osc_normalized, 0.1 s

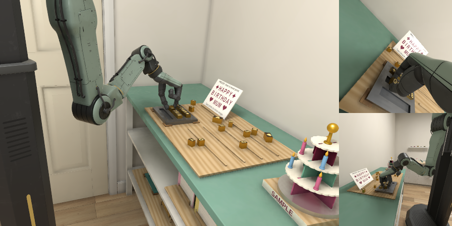R 553 66 47, 0 -15 -99, 90 -42 6, 7, tips 20 38 149, 21 74 150, 9 54 76, -13 52 68. Base. Camera -246 -674 452, 68 63 -38, 70 -71 6

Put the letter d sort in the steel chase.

[-0.010, -0.024, 0.002, 0.000, 0.000, 0.000, 1.00, 0.000, 0.000, 0.000, 0.000, 0.000, 0.000, 0.000, 0.000, 0.000, 0.000, 0.000, 0.000, 0.000, 0.000, 0.000]
